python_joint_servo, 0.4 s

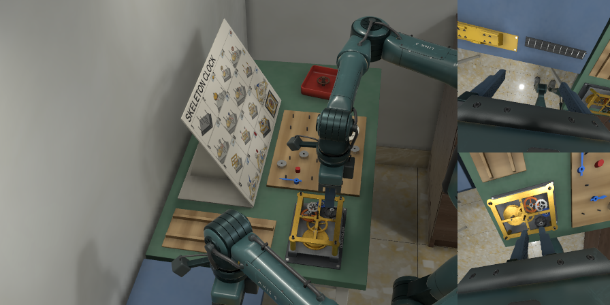R joints 95 25 -93 110 -87 88 -96, 384 -45 116, 0 0 -100, 2 -100 0, 22. L joints 97 51 -88 85 94 -98 34, 515 307 172, 0 0 -100, 0 -100 0, 110. Torso joints 338. Base. Camera 323 913 1139, 21 -70 -68, -97 -22 -7
right.servo_j([1.652, 0.434, -1.624, 1.924, -1.510, 1.532, -1.670])
right.gripper.move(0.022)
left.servo_j([1.691, 0.893, -1.537, 1.486, 1.635, -1.703, 0.600])
left.gripper.move(0.110)
torso.move(0.338)
base.move(0.000, 0.000, 0.000)

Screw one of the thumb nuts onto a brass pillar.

right.servo_j([1.659, 0.699, -1.671, 2.069, -1.533, 1.507, -1.800])
right.gripper.move(0.030)
left.servo_j([1.696, 0.892, -1.535, 1.484, 1.638, -1.709, 0.599])
torso.move(0.336)
